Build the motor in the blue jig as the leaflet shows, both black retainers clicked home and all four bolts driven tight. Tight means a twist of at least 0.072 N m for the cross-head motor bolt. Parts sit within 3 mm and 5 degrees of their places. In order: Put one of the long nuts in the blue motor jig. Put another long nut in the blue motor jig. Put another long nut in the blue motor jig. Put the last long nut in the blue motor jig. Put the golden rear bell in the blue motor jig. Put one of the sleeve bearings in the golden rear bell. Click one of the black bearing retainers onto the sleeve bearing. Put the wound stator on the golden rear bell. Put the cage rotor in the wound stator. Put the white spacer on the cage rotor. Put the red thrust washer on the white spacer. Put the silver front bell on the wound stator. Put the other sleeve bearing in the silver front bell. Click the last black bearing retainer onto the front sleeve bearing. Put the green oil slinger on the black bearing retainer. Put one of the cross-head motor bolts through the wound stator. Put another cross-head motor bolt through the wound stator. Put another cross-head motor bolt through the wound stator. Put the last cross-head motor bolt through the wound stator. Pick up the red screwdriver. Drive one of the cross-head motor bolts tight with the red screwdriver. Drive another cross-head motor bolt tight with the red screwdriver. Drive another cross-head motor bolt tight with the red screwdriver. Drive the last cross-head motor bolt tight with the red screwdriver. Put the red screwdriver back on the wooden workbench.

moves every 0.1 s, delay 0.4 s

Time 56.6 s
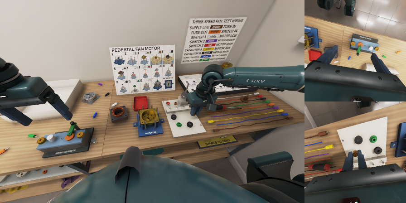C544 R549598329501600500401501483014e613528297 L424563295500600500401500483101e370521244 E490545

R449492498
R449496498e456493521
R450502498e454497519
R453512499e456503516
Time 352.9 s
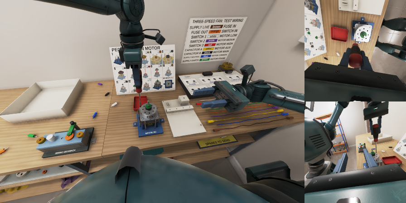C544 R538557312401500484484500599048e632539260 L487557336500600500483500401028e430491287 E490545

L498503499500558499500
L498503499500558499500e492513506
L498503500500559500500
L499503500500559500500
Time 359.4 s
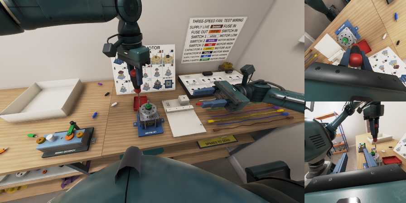C544 R538557312401500484484500599048e632539260 L486557335500600500443500582028e422505294 E490545

L499503501500558500500
L500503501500558500500e501510504
L500503501500555501500
L500503501500535501500
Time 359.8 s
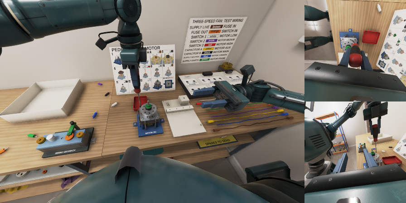C544 R538557312401500484484500599048e632539260 L485558336500600500524500597028e422510296 E490545

L499503501500513500500
hold
hold
L499500500
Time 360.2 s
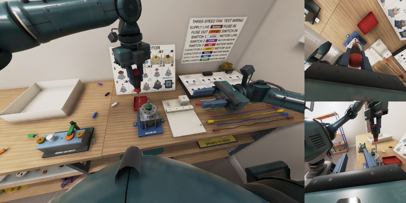C544 R538557312401500484484500599048e632539260 L486557336500600500586500551028e422513297 E490545

L499497500500496501500
L499495500500476501500e501492497
L499496499500456500500e500489496
L499498499500446500500e500490496
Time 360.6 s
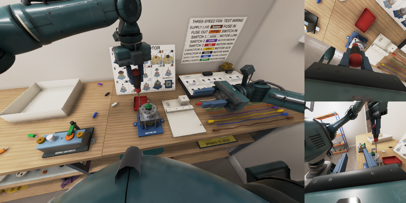C544 R538557312401500484484500599048e632539260 L486557336500600500588500547028e422513297 E490545

L499500499499443500500
L500500499499443500500e500491496
L501500498499443500500
L501499498499443500500e501489495
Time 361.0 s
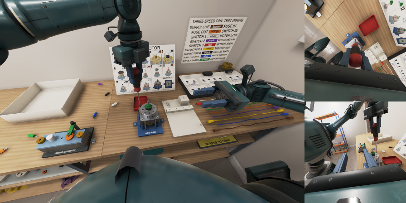C544 R538557312401500484484500599048e632539260 L485556336500600500550500586028e422509295 E490545

L501500498499443500500
L501500499500443500500e503488495
L501500499500444500500
L502499499500444500500e504488495
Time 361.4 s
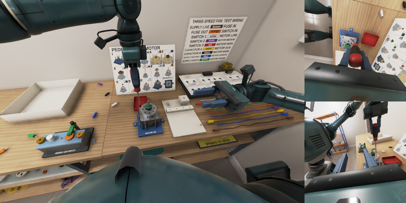C544 R538557312401500484484500599048e632539260 L485556335500600499467501594028e422505294 E490545

L502500500499443500500
L501500500499443500500e507487494
L501500501499443500500
L502499501500443500500e508487494
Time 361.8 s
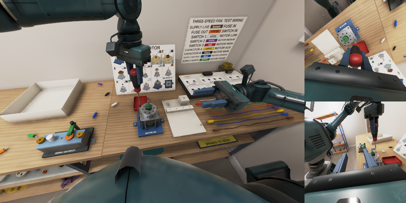C544 R538557312401500484484500599048e632539260 L486556335500600500407500538028e424500292 E490545

L502500501500443500500
L501500501500443500500e509486493
L500500501499443500500
L500500501499443500500e511487492
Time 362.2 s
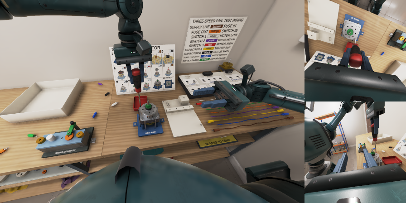C544 R538557312401500484484500599048e632539260 L486556335500600500411500454028e427495289 E490545

L500500501500443500500
L500499501500444501500
L500500501499448500500e513488492
L500504501500467500500
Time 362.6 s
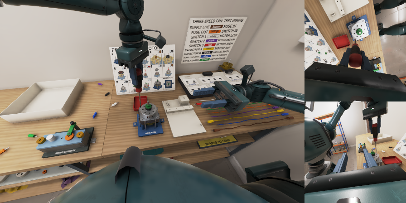C544 R538557312401500484484500599048e632539260 L487556336501600500476500403028e431490286 E490545

L500506500500492500500
L500504499500522500500
L500503499500545500500
L500503499500556500500e487514509
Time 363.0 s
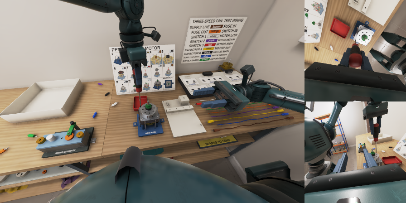C544 R538557312401500484484500599048e632539260 L486557336500600500545500411028e435485283 E490545

L500503499500558499500
L500503499500558499500e488514508
L499503499500558499500
L499503499500559500500e489514508
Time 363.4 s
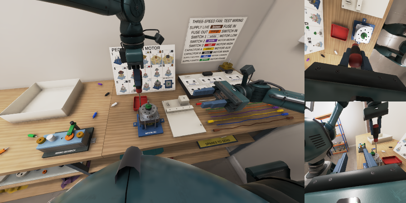C544 R538557312401500484484500599048e632539260 L487557336500600501493501400028e432489286 E490545

L499503499500559500500
L499503499500558499500e491514507
L498503500500558499500
L498503500500558499500e493515507
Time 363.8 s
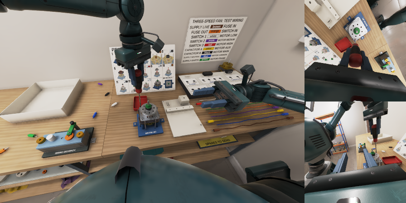C544 R538557312401500484484500599048e632539260 L486557335500600500420500440028e427494289 E490545

L498503500500559500500
L498503500500559500500e495513506
L498503501500558500500
L498503501500558500500
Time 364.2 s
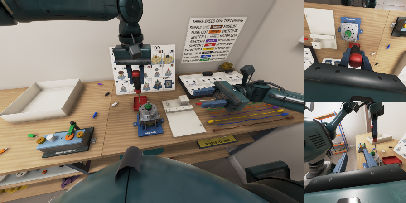C544 R538557312401500484484500599048e632539260 L486557335500600500402500520028e424500291 E490545

L498503501500558500500e497512505
L499503501500558500500
L499503502500558500500e499512505
L499503502500558500500
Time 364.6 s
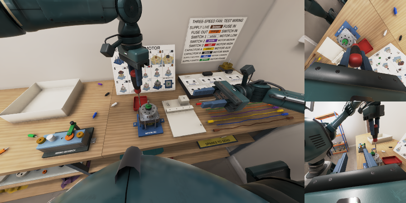C544 R538557312401500484484500599048e632539260 L485558335500600500452500588028e422505294 E490545

L499503502500558500500e500510504
L500503501500559500500
L500503501500555501500
L500503501500534501500
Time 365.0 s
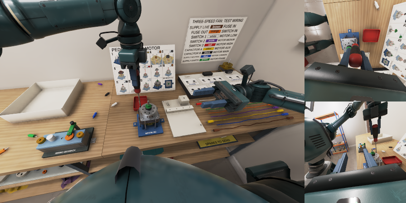C544 R538557312401500484484500599048e632539260 L485557336500600500534500594028e421510296 E490545

L499503501500513500500
hold
hold
L499500500e501495499
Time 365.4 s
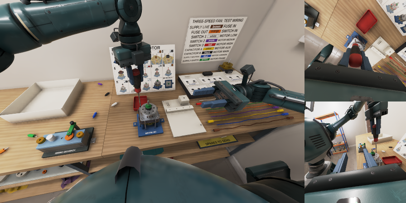C544 R538557312401500484484500599048e632539260 L486557336500600500587500549028e422513297 E490545

L499497500500496501500e501494498
L499495500500476501500e501494498
L499496499499455501500e500493497
L499499499499446500500e499491496
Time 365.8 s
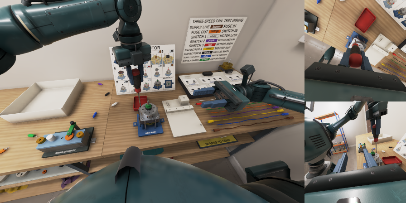C544 R538557312401500484484500599048e632539260 L486557336500600500588500547028e422512297 E490545

L499500499500444500500
L500499499500443500500
L501499498499443500500e501489495
L501500498499443500500
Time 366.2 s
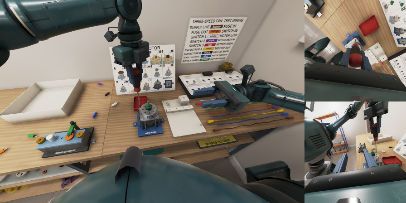C544 R538557312401500484484500599048e632539260 L485556336500600499550501586028e422509296 E490545

L501500498500443500500
L501500499500443500500e502488495
L501500499499443500500
L502500499499443500500e505487494
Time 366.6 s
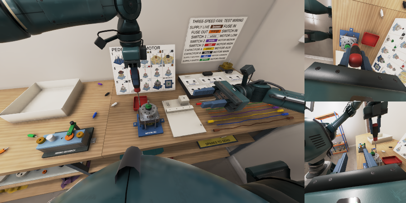C544 R538557312401500484484500599048e632539260 L485556335500600499467501595028e422505294 E490545

L502500500500443500500
L501499500500443500500
L501500500499444500500e506487494
L501500501499444500500
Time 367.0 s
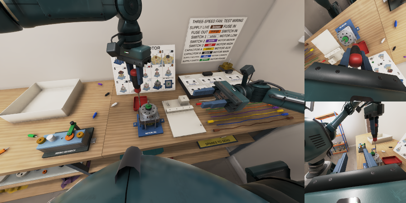C544 R538557312401500484484500599048e632539260 L486557335500600499407501537028e424500292 E490545

L502500501500443500500
L501500501500443500500e509487492
L501500501499443500500
L501499501499443500500e512486492
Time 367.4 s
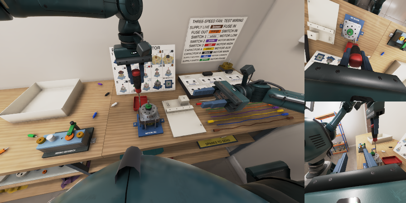C544 R538557312401500484484500599048e632539260 L486557335500600500411500455028e426495289 E490545

L500500502500443500500
L500500501500443501500
L499500501499447500500e513489492
L500503501500467500500
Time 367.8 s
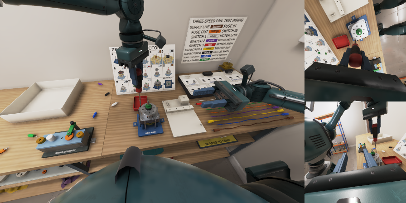C544 R538557312401500484484500599048e632539260 L487556336500600500476500403028e431490286 E490545

L500506500
hold
hold
hold
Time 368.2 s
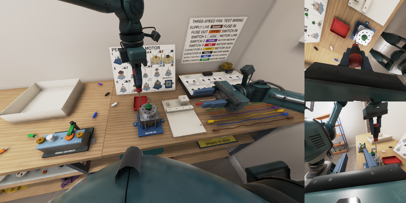C544 R538557312401500484484500599048e632539260 L486557336500600500546500411028e435485283 E490545

L500503500500524500500
L500503499500548500500
L500503499500557499500e487513509
L500503499500557499500
L500503499500558500500
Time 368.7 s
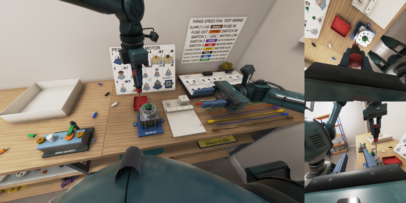C544 R538557312401500484484500599048e632539260 L486557336500600501543501410028e435486284 E490545

L499503499500558500500e488514508
L499503499500558499500
L498503499500558499500e490514507
L498503499500558499500
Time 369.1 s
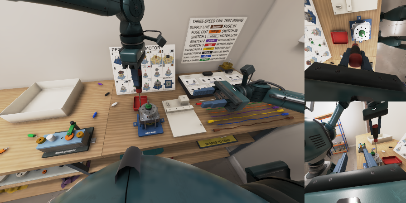C544 R538557312401500484484500599048e632539260 L487557336500600501463500407028e429492287 E490545

L499503499500558500500
L499503500500558500500e494513507
L498503500500558500500
L498503501500558499500e494513506
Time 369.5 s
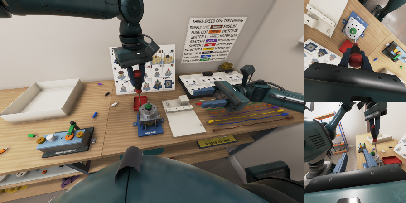C544 R538557312401500484484500599048e632539260 L486557335500600500406500467028e425497290 E490545

L498503501500558500500
L498502501500558500500
L498502501500558500500e497513505
L498502502500558500500
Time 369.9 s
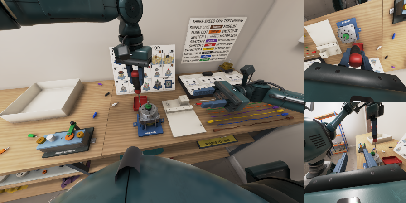C544 R538557312401500484484500599048e632539260 L486558335500600501413500549028e423502292 E490545

L499502502500558500500e499511505
L499502502500558500500
L499502501500558500500e500510504
L500502501500558500500
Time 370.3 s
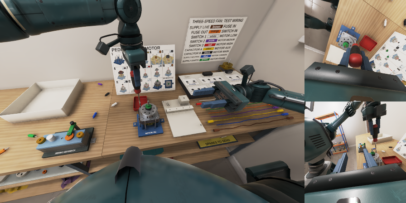C544 R538557312401500484484500599048e632539260 L485557335500600500480500598028e422507294 E490545

L500502501500558501500e502509504
L500502501500558501500
L500502501500558500500e500508503
L500502501500558500500
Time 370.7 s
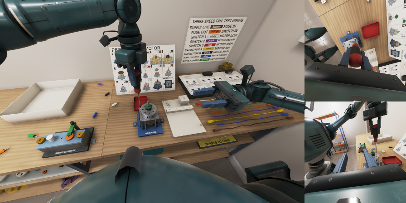C544 R538557312401500484484500599048e632539260 L485557336501600500561500580028e422511296 E490545

L500502500501556501500
L500502500501543501500e500504501
L499500501500487500500
L499500501
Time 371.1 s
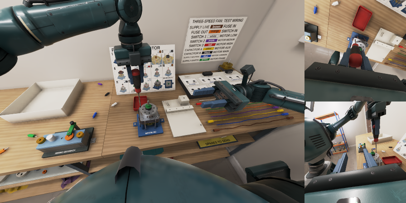C544 R538557312401500484484500599048e632539260 L486558336500600500600500507028e422515298 E490545

hold
L500500500500500500500
hold
L500500501500503500500
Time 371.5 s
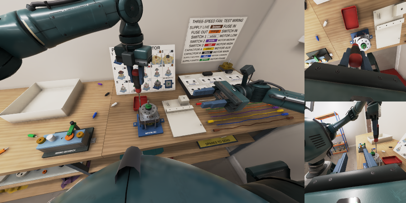C544 R538557312401500484484500599048e632539260 L486558336500600500599500486028e422515298 E490545

L499501501500513500500
L499502501500520500500
L499502501501513500500
L499502501501504501500
hold
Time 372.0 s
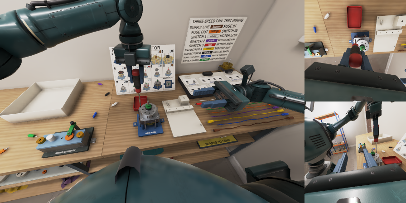C544 R538557312401500484484500599048e632539260 L486558336500600500599500483028e422516298 E490545

hold
L499496501
L498488501500497501500
L498479499500478501500e502485496
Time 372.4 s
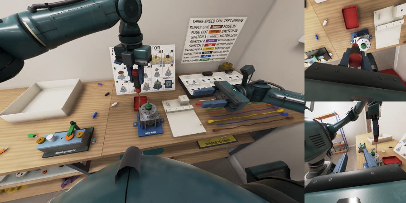C544 R538557312401500484484500599048e632539260 L486558337501600500595499468028e422517298 E490545

L499478495500458500500e501481494
L499483490500448500500e497483493
L499488484500446500500e494485492
L501492479500446500500e492485491
L503496476499446500500e493486491
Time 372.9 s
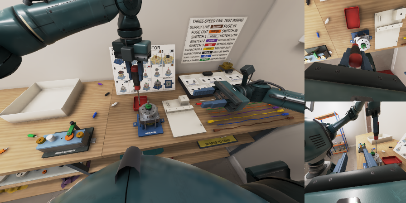C544 R538557312401500484484500599048e632539260 L486552336500600500600500490028e423512297 E490545

L506498475499446500500e495485491
L509499475499446500500e499484491
L513499476499445500500e504483491
L517500479499445500500e509482492
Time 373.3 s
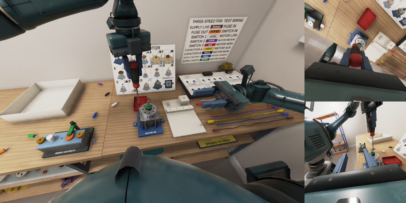C544 R538557312401500484484500599048e632539260 L486547329500600501576500565028e420505293 E490545

L520500482499446500500e514481493
R498500500 L522500484499446500500e517480492
R486500498 L522501485500446500500e520481491
R474500495 L522502486500446500500e520481490
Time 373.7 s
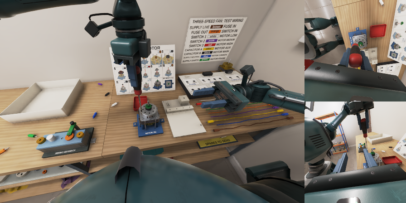C544 R538557312401500484484500599048e632539260 L490547318500600500504500600028e421497289 E490545

R467500494 L520504488500445500500e520482490
R466500495 L517506491499445500500e520483489
R467500495 L512511494499446500500e517485489
R471500495 L508514497500450500500e514488490
